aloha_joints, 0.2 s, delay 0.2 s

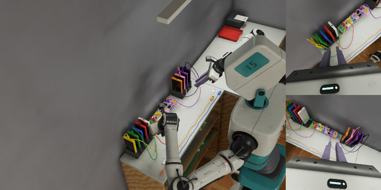R joints 105 52 -77 136 -102 87 68, 434 -139 240, 60 16 -79, 29 -96 2, 19. L joints 104 70 -83 124 -93 80 22, 472 255 211, 47 -15 -87, -52 -84 -14, 24. Torso joints 355. Base. Camera -141 1035 1544, 44 -53 -72, -83 -55 -11
[1.808, 1.214, -1.452, 2.160, -1.626, 1.397, 0.378, 0.19, 1.826, 0.915, -1.352, 2.381, -1.783, 1.510, 1.179, 0.15, 0.355, 0.000, 0.000, 0.000]

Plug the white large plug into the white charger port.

[1.792, 1.283, -1.469, 2.123, -1.447, 1.516, -0.165, 0.19, 1.891, 0.598, -1.424, 2.297, -1.856, 1.716, 1.647, 0.15, 0.353, 0.000, 0.000, 0.000]
